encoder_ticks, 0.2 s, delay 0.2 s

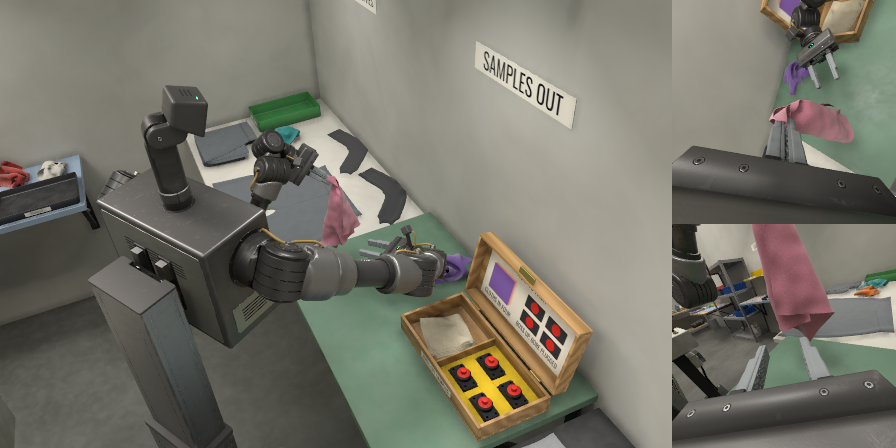R joints 59 22 -99 46 -1 68 56, 586 -72 174, -12 99 -11, 99 12 -4, 44. L joints 35 -14 -15 115 48 -115 -141, 585 56 383, 51 -55 -66, -63 29 -72, 2. Torso joints 926. Base. Camera -523 -954 1376, 59 53 -61, 61 -79 -9
2717,2298,918,2572,2035,2826,2682,44,2446,1892,1878,3352,2596,738,448,2,926,0,0,2048

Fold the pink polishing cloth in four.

2673,2379,974,2781,2056,2587,2687,48,2446,1892,1878,3352,2596,737,448,0,926,0,0,2048
